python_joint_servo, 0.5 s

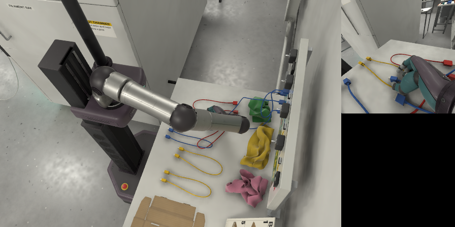R joints 13 94 39 61 -11 78 -79, 414 141 14, -68 -19 -71, -27 96 0, 19, tips 15 23 124, 15 71 126, 7 44 74, -10 41 66, -22 39 60. Torso joints 807. Base. Camera 635 -531 1276, -27 45 -85, 94 30 -14
arm.servo_j([0.231, 1.637, 0.681, 1.066, -0.194, 1.369, -1.373])
arm.gripper.move(0.019)
arm.move_thumb(0.015, 0.023, 0.124)
arm.move_index(0.015, 0.071, 0.126)
arm.move_middle(0.007, 0.044, 0.074)
arm.move_ring(-0.010, 0.041, 0.066)
arm.move_little(-0.022, 0.039, 0.060)
torso.move(0.807)
base.move(0.000, 0.000, 0.000)

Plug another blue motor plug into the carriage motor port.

arm.servo_j([0.231, 1.635, 0.680, 1.067, -0.196, 1.368, -1.373])
arm.gripper.move(0.012)
arm.move_thumb(0.015, 0.027, 0.125)
arm.move_index(0.015, 0.064, 0.125)
arm.move_ring(-0.010, 0.041, 0.065)
arm.move_little(-0.022, 0.039, 0.059)
